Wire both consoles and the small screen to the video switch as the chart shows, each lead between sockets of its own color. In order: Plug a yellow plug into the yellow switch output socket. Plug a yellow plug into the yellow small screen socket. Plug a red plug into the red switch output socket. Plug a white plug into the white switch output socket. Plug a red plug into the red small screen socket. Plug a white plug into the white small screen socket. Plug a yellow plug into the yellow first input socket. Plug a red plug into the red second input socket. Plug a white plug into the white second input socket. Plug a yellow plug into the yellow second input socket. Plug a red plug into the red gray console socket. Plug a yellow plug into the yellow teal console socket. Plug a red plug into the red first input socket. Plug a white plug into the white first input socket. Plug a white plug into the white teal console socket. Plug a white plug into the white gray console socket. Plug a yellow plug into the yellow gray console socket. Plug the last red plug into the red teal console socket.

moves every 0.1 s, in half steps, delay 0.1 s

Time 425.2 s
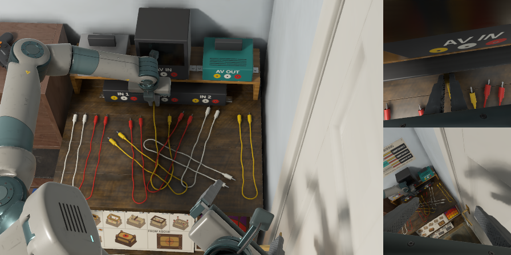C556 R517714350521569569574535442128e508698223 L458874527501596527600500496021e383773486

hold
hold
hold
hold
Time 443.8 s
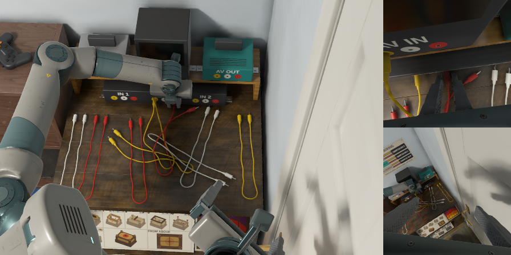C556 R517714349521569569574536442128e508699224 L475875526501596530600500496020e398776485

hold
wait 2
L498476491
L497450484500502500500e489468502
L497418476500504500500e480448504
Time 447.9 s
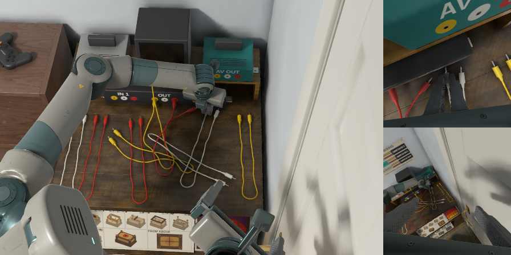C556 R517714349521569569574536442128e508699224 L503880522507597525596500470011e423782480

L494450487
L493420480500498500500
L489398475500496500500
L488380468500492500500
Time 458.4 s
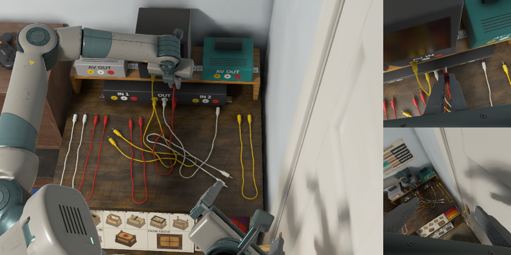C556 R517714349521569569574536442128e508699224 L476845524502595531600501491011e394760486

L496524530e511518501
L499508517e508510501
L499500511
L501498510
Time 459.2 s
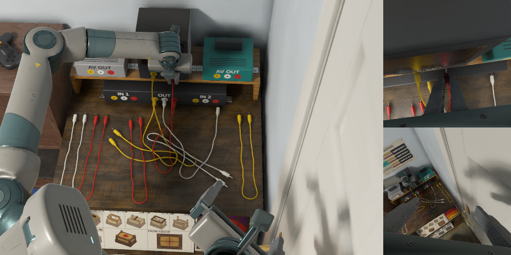C556 R517714349521569569574536442128e508699224 L475849531501595531600500495011e396763486

L498498504
hold
hold
hold
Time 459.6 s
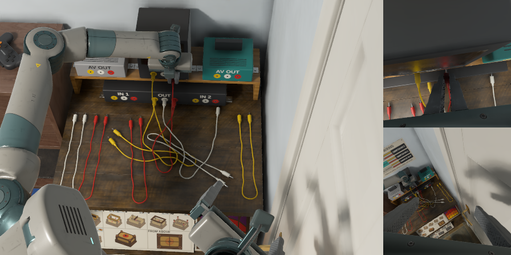C556 R517714349521569569574536442128e508699224 L475849532501595531600500495011e396763486

hold
L499498514
L501498523
L501498528
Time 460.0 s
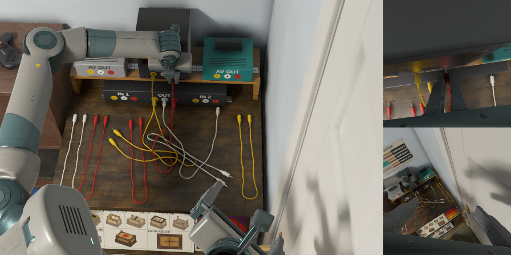C556 R517714349521569569574536442128e508699224 L475849532501595531600500495011e396763486

L499498530
L499498530
L499498520
L498498507
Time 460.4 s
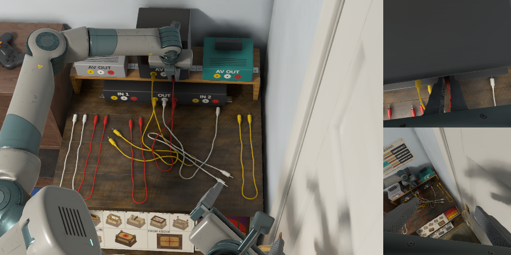C556 R517714349521569570574536442128e508699224 L475849534501596529600500495011e398764486

L497498497
L498498494
L498498494504500499500
hold
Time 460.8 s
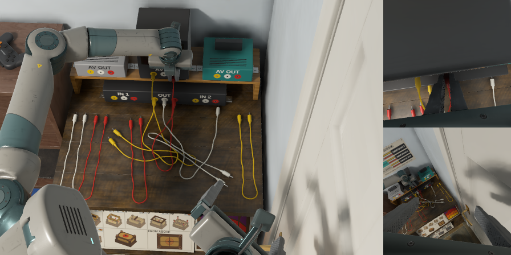C556 R517714350521569569573536442128e508699224 L475849534501595531600500495011e397763486

hold
hold
hold
L497498497500500500510
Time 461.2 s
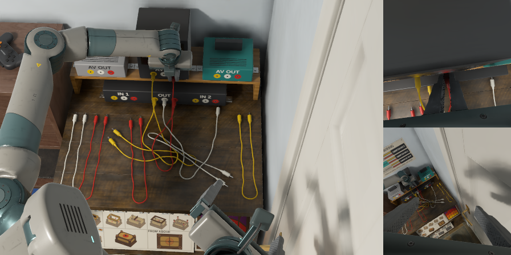C556 R517714350521569569574536442128e508699224 L475849534502595532600500495011e396763486

L499498498500500500509
hold
hold
hold
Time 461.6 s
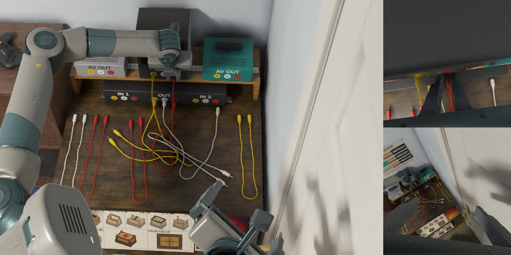C556 R517714349521569569574536442128e508699224 L475849534502595532600500495020e396763486

hold
hold
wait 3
L498478491
L498460483
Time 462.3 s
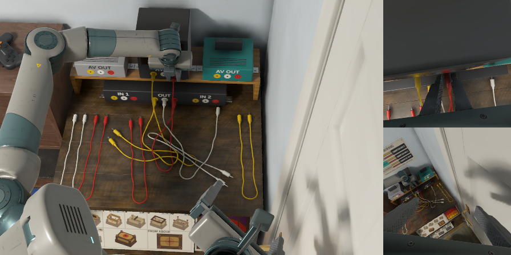C556 R517714349521569569574536442128e508699224 L475849534502595532600500495020e396763486

L506450461498500501500
L517454443497502500500
L551468440496504501500
L586482449496506501500
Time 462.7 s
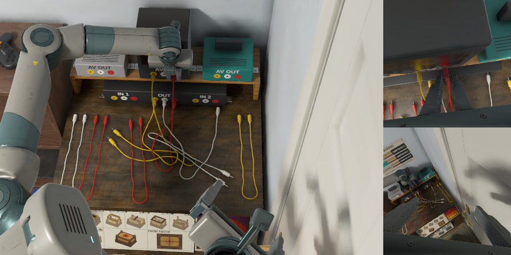C556 R517714349521569569574535442128e508699224 L476843529502595531600500495020e395760485

L613494460496508501500
L624500466496508501500
L624508469494508500500
L617520473494508500500e621520472
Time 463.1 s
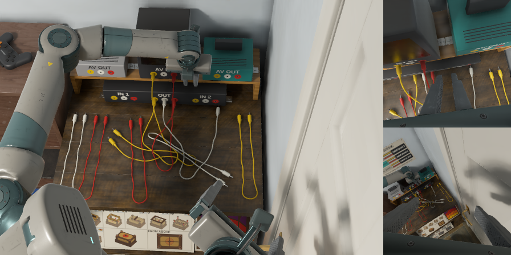C556 R517714350521569569573535442128e508699224 L492841522502596529600500491020e409759484

L593550485494508500500
L568578499494508500500
L537600513494508500500
L517600520
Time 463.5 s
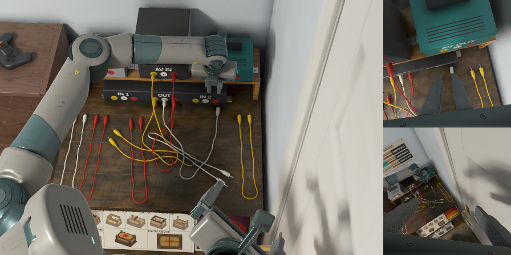C556 R517714349521569569573536442128e508699224 L509848519503597525599501487020e427765480

L504582520499506498500
L499560514
L497534508
hold
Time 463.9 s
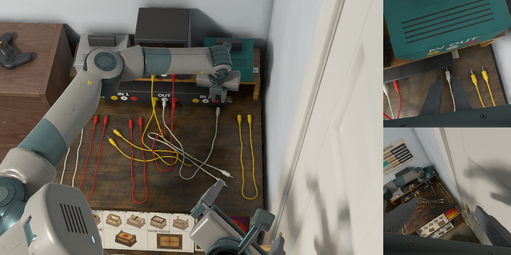C556 R517714349521569569574536442128e508699224 L512864522504597522599500483020e433776477

hold
L499500498500500500500
hold
hold
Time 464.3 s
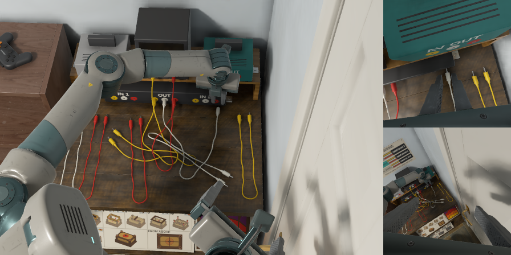C556 R517714349521569569574536442128e508699224 L512865523504597523599500483020e433776477

hold
L497516497502496499500
L498534494504494499500
L496556493504492499500
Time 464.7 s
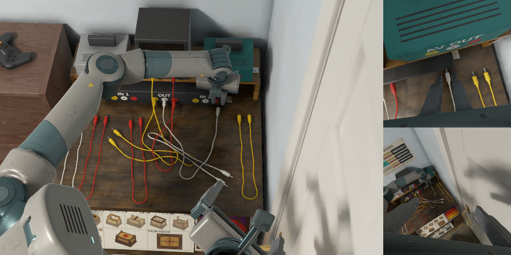C556 R517714349521569569574536442128e508699224 L512866522504597523599500484020e433776477

L499564493504494499500
L497560497504496499500
L497548497
L497530500
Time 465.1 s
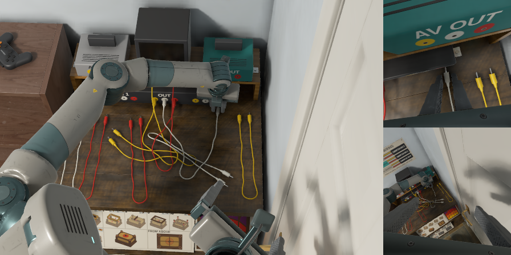C556 R517714349521569569573536442128e508699224 L512877522503597525599500487020e435782476

hold
hold
hold
L499498498500500500480
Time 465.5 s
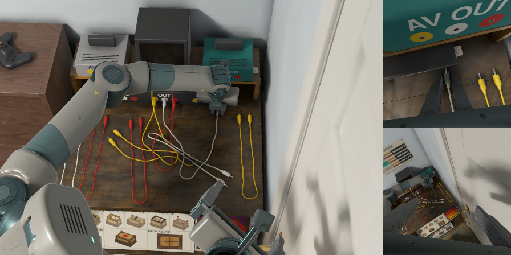C556 R517714349521569569574536442128e508699224 L512879522503597526599500488020e435784475

hold
hold
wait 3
L496476493
L497452487
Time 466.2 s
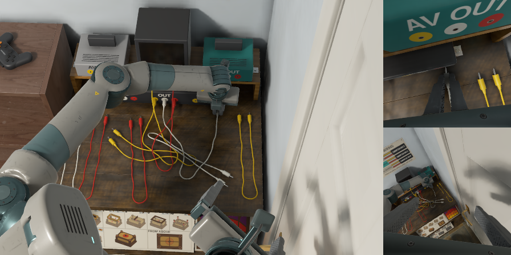C556 R517714349521569569574536442128e508699224 L512879522503597526599500488011e435784475

L496424480
L492406475500498500500
L481390472500496500500
L466384474
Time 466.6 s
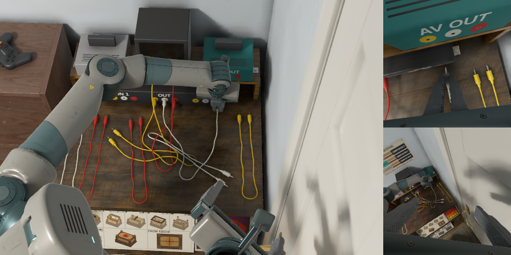C556 R517714349521569569574536442128e508699224 L512867518504596526599500488011e430775478

L434398485498494501500
L405420498e407442527
L383442509498494501500e390450526
L370454515
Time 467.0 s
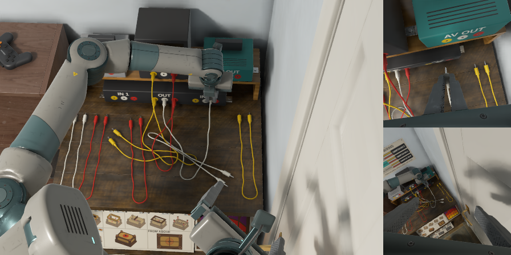C556 R517714349521569569574536442128e508699224 L501852516503596527600500491011e416764483

L366460516498496501500
L366462516498496501500
L368470519498494501500
L378484521
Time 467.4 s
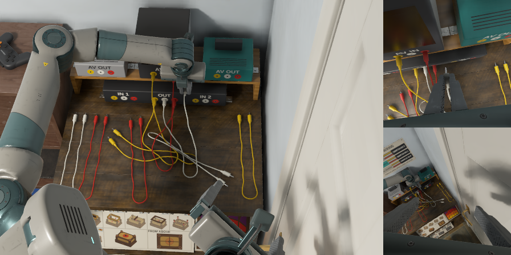C556 R517714349521569569574536442128e508699224 L483846519502596527600500492011e400760485

L413514531498496501500
L452540539500496500500
L483540544
L497524545
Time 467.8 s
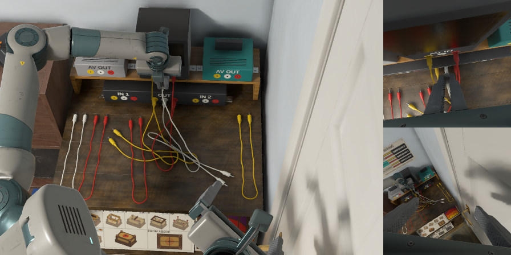C556 R517713349521569569574536442128e508699224 L466846524502597526600500495011e386761486

L500508534
L500500521
L499496511
L501496510
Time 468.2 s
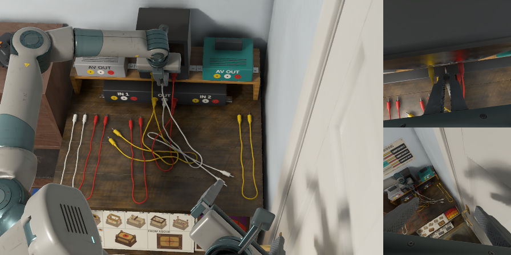C556 R517714350521569569573536442128e508699224 L466850530501596526600500496011e387763486

L501498513
L501498513
L499498508
hold
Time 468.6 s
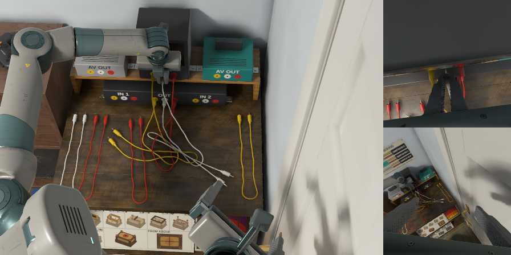C556 R517714349521569569574536442128e508699224 L466850532501597526600500496011e388763486

L498498504
hold
hold
L498498513
L498498523
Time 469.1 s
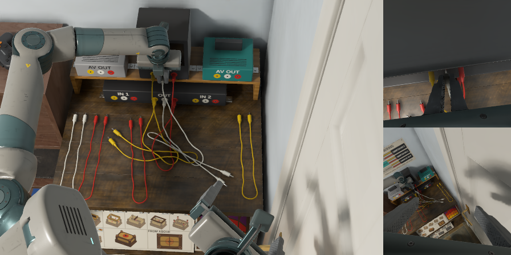C556 R517714349521569569574536442128e508699224 L466850532501597526600500496011e388764486

L500498527
L498498528
L500498527
L500498518
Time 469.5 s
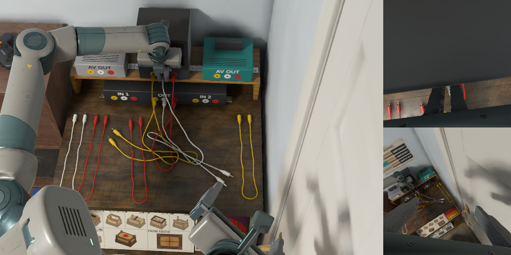C556 R517714349521569570574536442128e508699224 L467850534501597525600500496011e390764486

L498498507
L497498497
L498498494
hold
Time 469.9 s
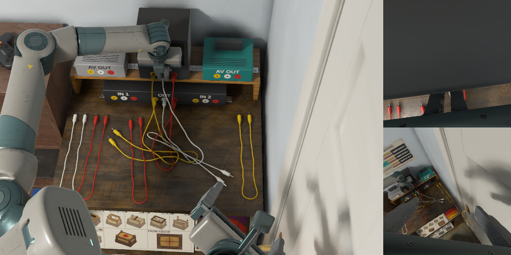C556 R517714349521569569574536442128e508699224 L467850535501597525600500496011e390764486

hold
hold
hold
hold
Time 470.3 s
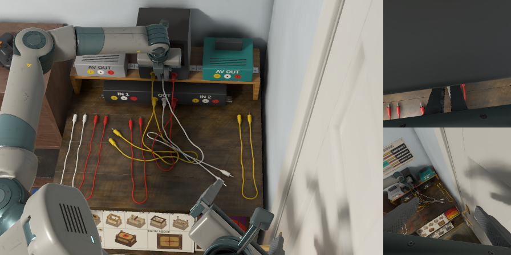C556 R517714350521569569574535442128e508699224 L467850535502596527600500496011e389764486

L497498497500500500510
L499498498500500500509
hold
hold
